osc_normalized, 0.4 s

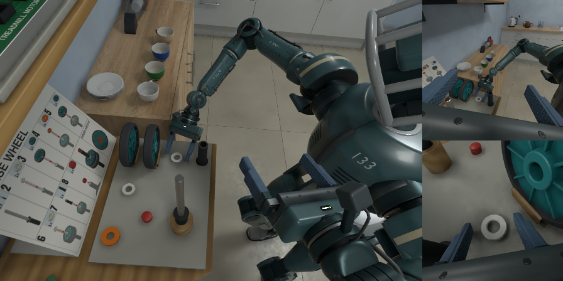R 464 -261 831, 45 62 -64, 81 -59 0, 66. L 341 71 1266, 6 -97 -22, -97 -1 -24, 110. Base. Camera 527 253 1625, -20 -56 -80, -97 24 7

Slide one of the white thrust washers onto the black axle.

[-0.001, 0.005, -0.005, 0.000, 0.000, 0.000, 0.52, 0.000, 0.000, 0.000, 0.000, 0.000, 0.000, -1.00, 0.000, 0.000, 0.000]
